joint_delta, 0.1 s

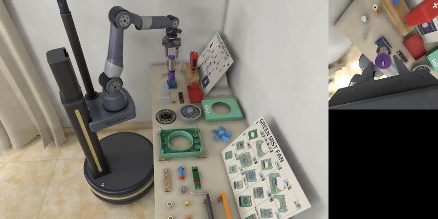R joints -10 25 78 0 78 -36, 498 77 997, -1 1 -100, 71 -71 -1, 57. Torso joints 425. Base. Camera -98 -1128 1764, 29 67 -68, 90 -43 -3

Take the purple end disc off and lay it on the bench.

R501501503500496499500
